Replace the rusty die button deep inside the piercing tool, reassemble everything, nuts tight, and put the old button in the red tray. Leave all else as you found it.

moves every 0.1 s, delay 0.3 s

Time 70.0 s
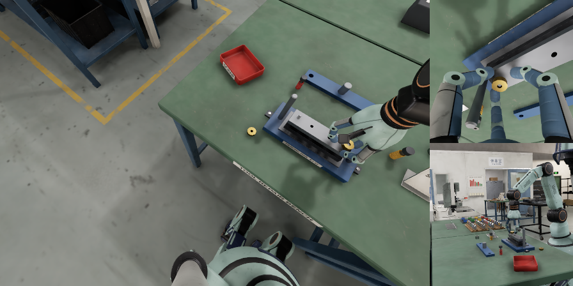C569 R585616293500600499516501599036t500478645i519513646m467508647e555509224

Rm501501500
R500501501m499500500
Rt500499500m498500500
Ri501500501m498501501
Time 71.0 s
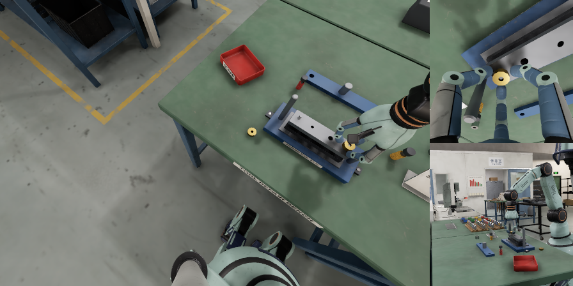C569 R590616292500600499515501599033t500476646i521512647m479512647e557509225

R498500501
R489500509
R483499516
R505499514
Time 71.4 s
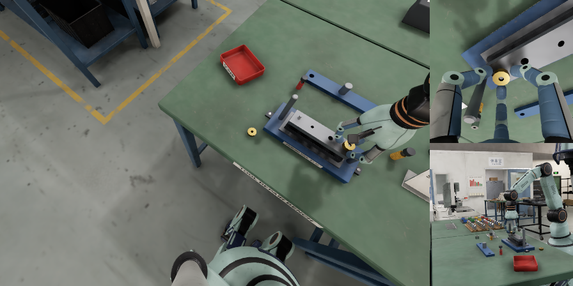C569 R590616292500600499515501599033t500476646i521512647m479512647e557509225

R530500505
R532500484
R516500468t500512498
R484500472t500505499
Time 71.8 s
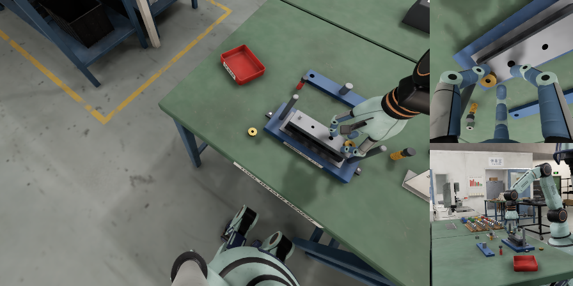C569 R589616296499600498516502599039t500467648i521512647m479512647e558510228

R464501487t500501500i496494498
R469501512t500499500i497486498
R489499534i498493498
R514500532i501497500m510501498
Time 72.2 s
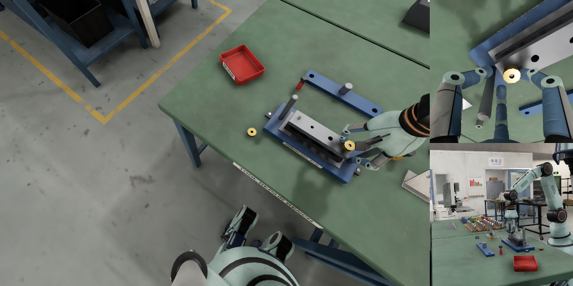C569 R588616287500600499516501599037t500476646i523518648m477512647e555508221

R532501512m512500497
R532499484m504501499
R517501468t500513497m501502500
R485501473t500506499
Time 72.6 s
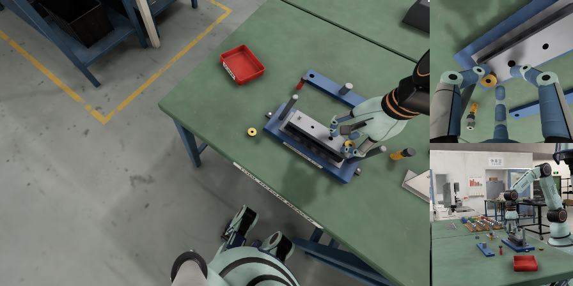C569 R589616296499600497516503599040t500466648i521512646m477511647e558510227

R463501487t500501500i496493499
R468501511i497485498
R489499534i498493499
R515500533i500497500m512504499
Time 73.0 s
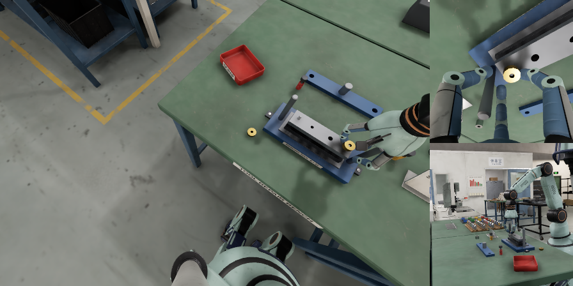C569 R588616287500600499516501599037t500476646i523518648m477512647e555508220

R532501513i501499500m514503498
R531500484m504500499
R517501468t500513497
R485500473m499500500
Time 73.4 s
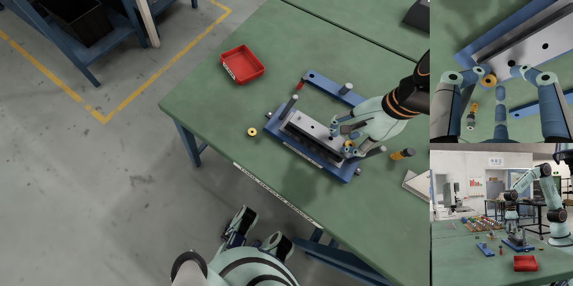C569 R589616296499600497516503599040t500466649i521512647m477512647e558510227

R463501487t500501500i496493499
R469501511i496486498
R490500534i498494499
R515501534i500497500m508501499
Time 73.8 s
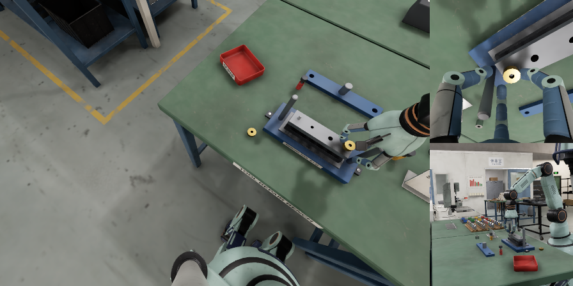C569 R590616287500600499516501599037t500476646i524521648m479512646e556509222

R532501513m511501498
R530499484i501500500m503500499
R515501468t500513497
R484500473t500505498
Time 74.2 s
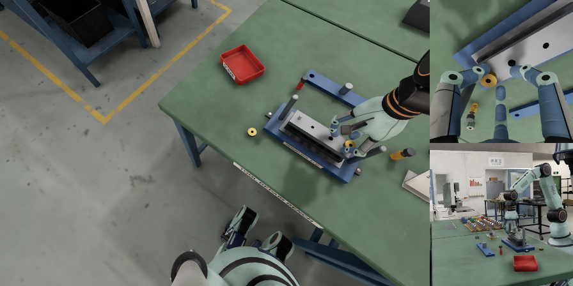C569 R592616296500600497516503599041t500464649i521512647m477511647e559511228

R465500486t500501499
R480501502t500499500i500482499
R506500517500501500500i499493499
R511501517500510501500i499499500
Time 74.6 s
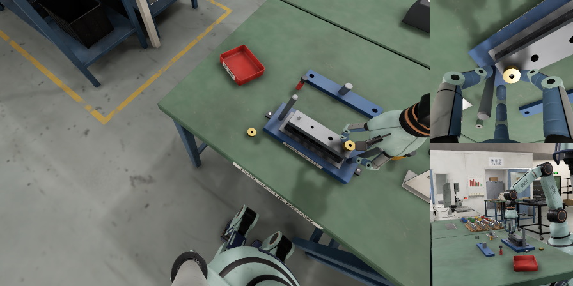C569 R590616287500600499516501599038t500476646i522524647m479512646e556509222

R504500507500519500500m503502500
R500499500500522499500
R499499500500521500500
R500500501500514500500
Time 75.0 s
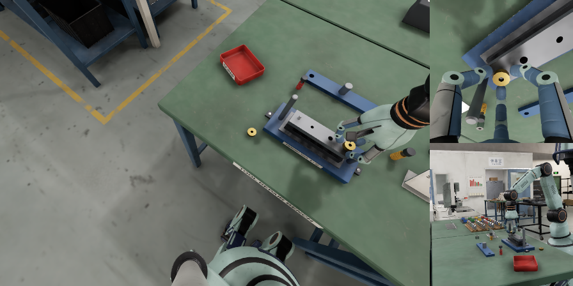C569 R590616291499600499526502596034t500475646i522512646m478512646e557509224

hold
hold
Rt500505500i496498500m504497500
hold
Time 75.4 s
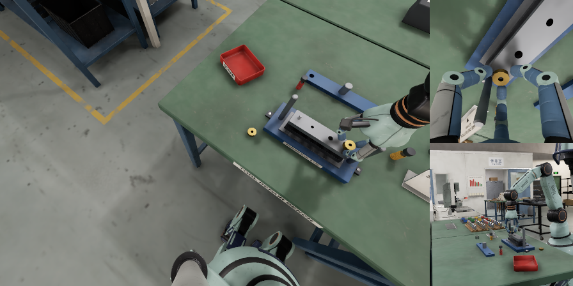C569 R590616292500600498550501587034t500475646i522512647m479513646e557509224

Ri496498500m504497500
Rt500502499i497498499m503498499
Rt500507496i490494495m509494495
Rt500510495i487492493m513493493
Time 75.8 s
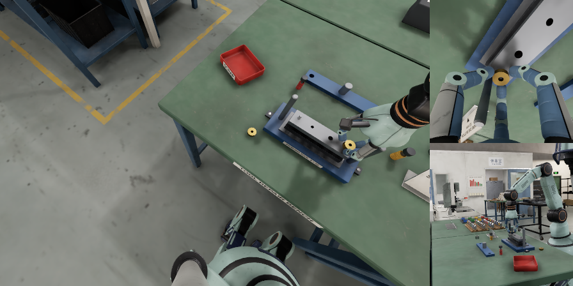C569 R590616292500600498550501587027t500479647i519511647m482511647e557509224

R500500500500497500500t500509496i489494494m511494494
R500500500500480500500t500510496i488493494m512493494
R500499500500465501500t500512495i486492492m514492492
R501498500500470500500i486490492m516493492
R501497500500482500500t500514494i486488491m520494490
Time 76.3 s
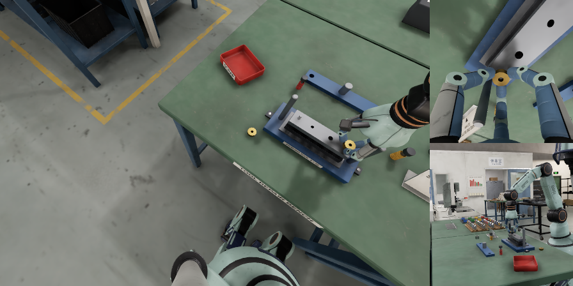C569 R590616292500600499545501590022t500481645i516510645m484509645e557509225

R500495500500489500500t500516493i484485489m522494489
R500493500500491500500t500517491i483483487m524494487
R500491500500495500500t500514493i485484489m520496490
R500492500t500511495i488486492m515498493
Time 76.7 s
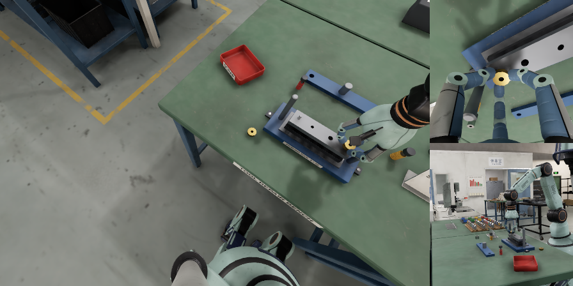C569 R590616291500600498508502600021t500481645i514512645m483505645e557509224

R500495500
Ri485487491
Rm513496494
hold
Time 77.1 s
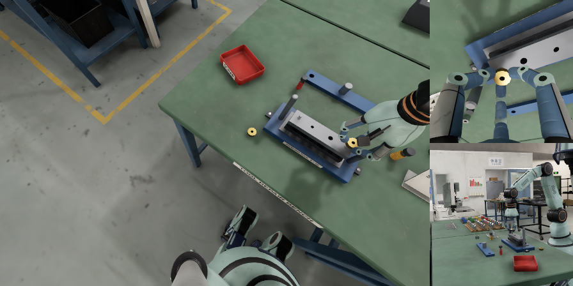C569 R590612292500600499502501600021t500482645i518510646m486508645e556509223

R500497499
R500485498500501500500
R500471496500502500500
R501462488500503500500
R503462478500503500500
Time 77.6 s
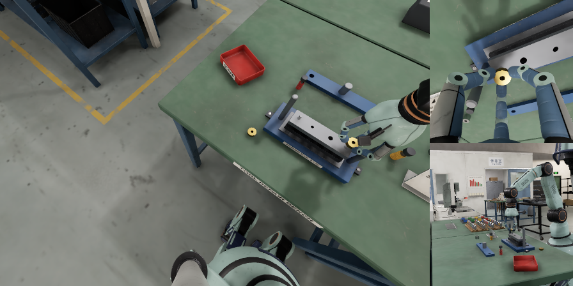C569 R590612291500600499502501600021t500481645i518510646m486508645e556509223

R504476466500502500500t500513494i481486488m514496493
R505494457500502500500t500515493i479485486m517494491
R505511456499503500500t500516492i477484484m519493490
R505524460499503500500
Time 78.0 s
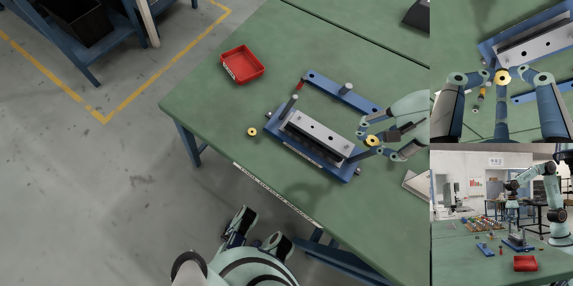C569 R591597286500600499505501600021t500481645i518510646m486508645e551506214

R504535470499502500500
R503542478499502500500
R502547485500503500500
R501547490500503499500
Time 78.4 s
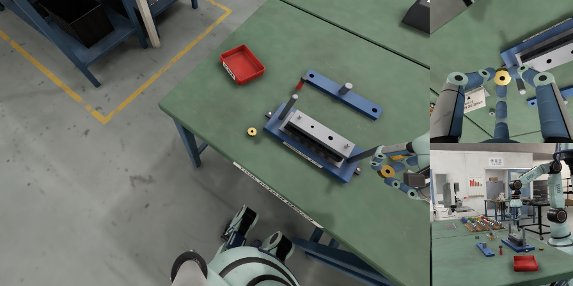C569 R593600268500600499509501600020t500482645i518510646m486508644e544504204

R501542494500503499500
R500536498500502500500
R500526500500501500500
R500516500
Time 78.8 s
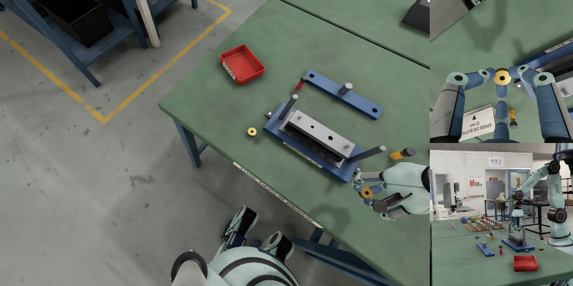C569 R594620260500600499513501599020t500482645i518510646m487508645e547505209

R500509500t501514493i480485487m515496493
R500505500t500508497i487490493m509499497
Rt500503499i495497498m503499499
Rt500499500i501500500m499500500
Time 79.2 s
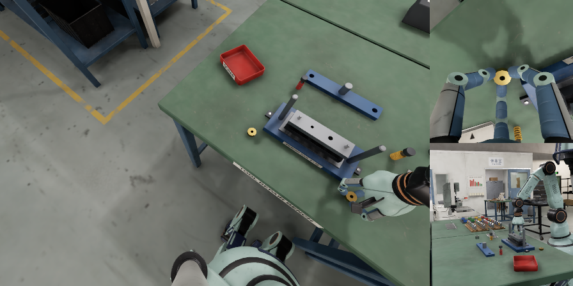C569 R594632260500600499515501599020t500482645i518510646m487508645e553507216

Rt500497500i502501500m498501500
Rt500495500i504502500m496502500
Rt500494500i504503500m493504500
Ri503502500
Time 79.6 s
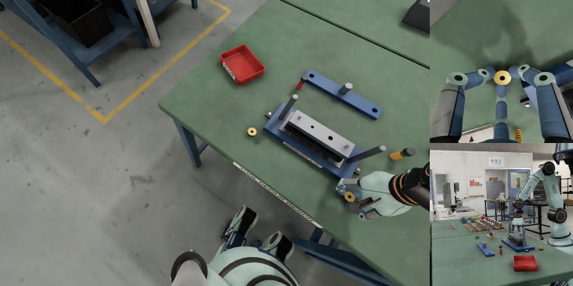C569 R594633260500600499515501599023t500481646i519511646m485509645e554507216

Rm495503501
Rt500499501
hold
hold
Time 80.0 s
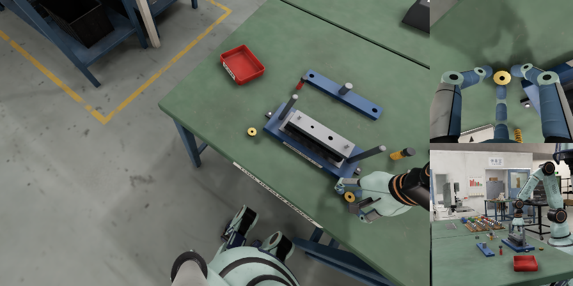C569 R594633260500600499515501599035t500474646i523513646m479512645e554507216

hold
R499484501500504500500
R499467502500507500500
R498456505500508500500
R496453510500509500500t500494500i505503500m495503500
R494453518500509500500t500482500i515509500m484509500
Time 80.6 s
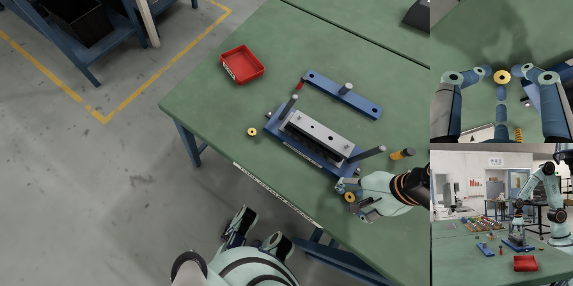C569 R594631260500600499517501598037t500473647i523513646m477513646e552506215

R491456525500508500500t500480499i517510500m483510500
R489463533500508501500t500486499
R486471539500509501500
R484481545500509501500t500498500
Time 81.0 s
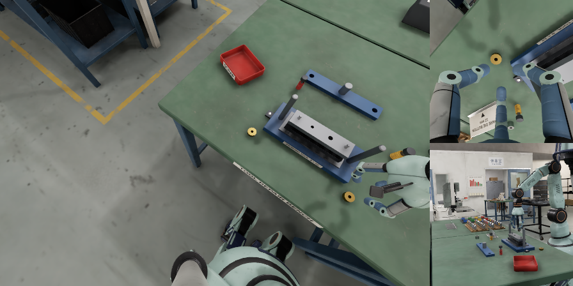C569 R592611265500600499530501595048t500467647i528516647m473516646e545505206

R484489547500508500500
R484498548500508500500
R484508546501508501500
R486523539501508501500
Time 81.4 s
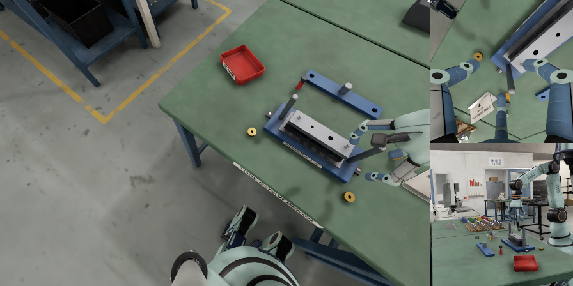C569 R586598281500600499542501591077t500453646i540523646m460523646e549505209

R490534530501508500500
R494537518501508500500
R497533507501507500500
R499520501501505500500
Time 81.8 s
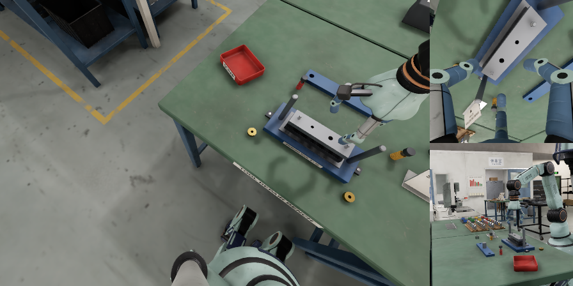C569 R579601300500600498553502585078t500453646i541523646m460523646e554509223

hold
hold
R501500500
hold
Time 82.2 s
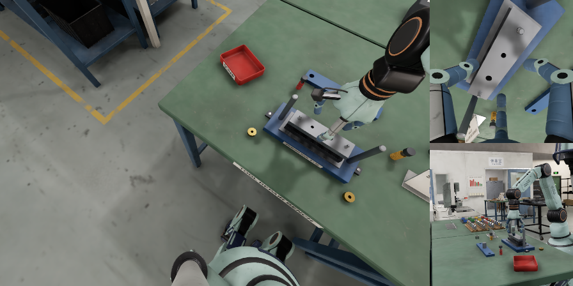C569 R578614305500600499561501579078t500453646i541523646m460523646e556511231

hold
R500510500
R500518500t500506500i495497500m505497500
R500516501t500512500i490494500m510494500
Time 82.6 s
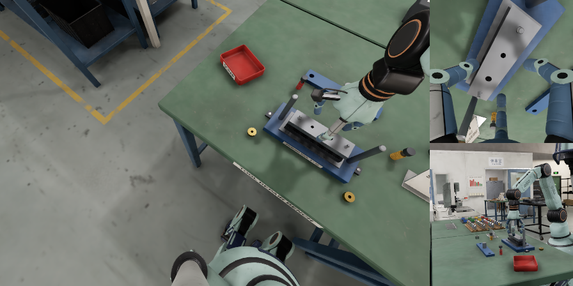C569 R578614305500600499562501579078t500453646i541523646m460523646e557511231

R500510500t500512500i490494500m510494500
R500505500499500501500t500499500i490494500m510494500
Rt500507498i492495498m507496498
R501503501497500502500t500520494i480487492m520487492
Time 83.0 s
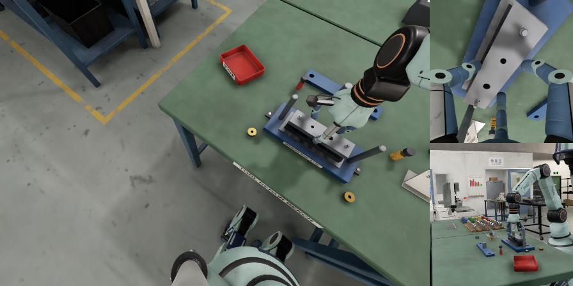C569 R578620305500600499562501579066t500458647i535520647m465520646e557513233

R500503500496500503500t500533488i471481484m529482484
R501502501496500504500t500533488i473480484m527481484
R501502501495500504500t500538485i479478486m521479486
R501502501496500503500t500537486i487478490m512478490
